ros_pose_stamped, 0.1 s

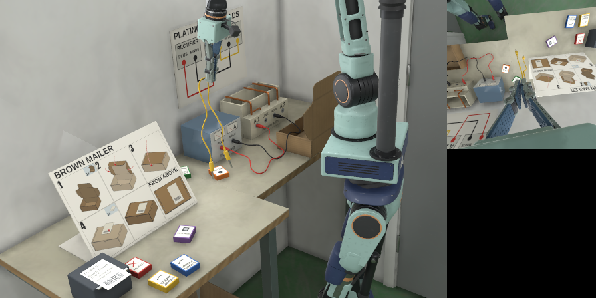R 441 145 429, 18 -3 -98, 15 99 0, 3. Base. Camera -263 1684 993, 37 -82 -43, -93 -37 -8
pose: {position: {x: 0.4413, y: 0.1445, z: 0.4294}, orientation: {x: 0.073, y: 0.993, z: -0.007, w: 0.093}}
gripper: {position: 0.0026}
base: {forward: 0.0000, left: 0.0000, turn_left: 0.000}

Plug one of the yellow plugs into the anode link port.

pose: {position: {x: 0.4276, y: 0.1792, z: 0.4244}, orientation: {x: 0.090, y: 0.993, z: -0.005, w: 0.078}}
gripper: {position: 0.0000}
base: {forward: 0.0001, left: -0.0001, turn_left: 0.000}
